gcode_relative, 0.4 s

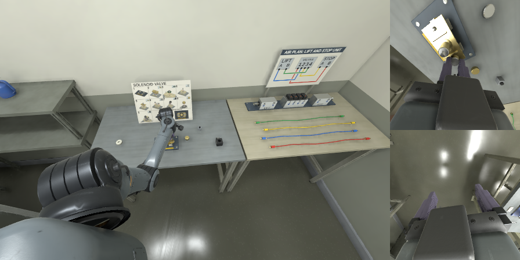R 330 -457 242, 0 0 -100, 0 -100 0, 94. L 279 659 84, 0 0 -100, 86 52 0, 19. Base. Head 66 52. Camera 191 69 879, 25 57 -78, 91 -41 0

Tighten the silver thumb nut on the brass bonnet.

T2 G91 G1 X0.1 Y-0.4 Z0.0 A0.2 B-0.1 C-45.2 S18.9
